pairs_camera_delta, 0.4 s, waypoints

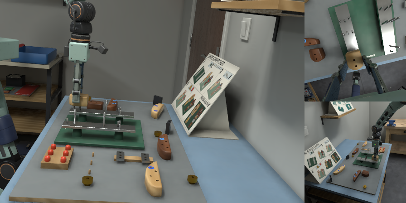R -259 -25 1233, -11 96 25, 8 26 -96, 54. Base. Camera 1229, 10 -96 -25

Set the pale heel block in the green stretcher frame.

position x=-1 y=+10 z=+2 rotation rx=+0.4 ry=+0.1 rz=-0.3 grip=-12
